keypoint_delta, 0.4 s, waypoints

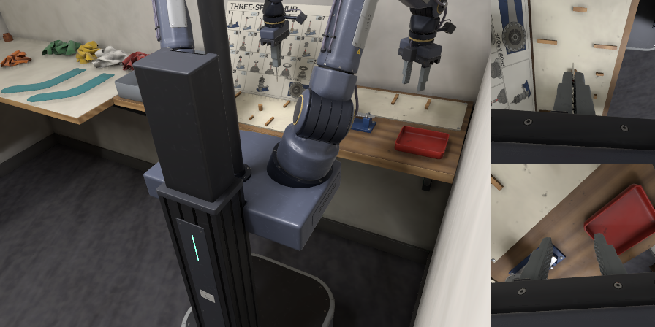R 445 509 1046, 0 100 0, 40 0 -92, 50. L 57 471 1201, 0 100 0, -51 0 -86, 2. Base. Camera 1501, -5 58 81, 100 9 0

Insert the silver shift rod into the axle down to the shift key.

R536513488473501477529500521 L589464459503499504499499496 B500500500
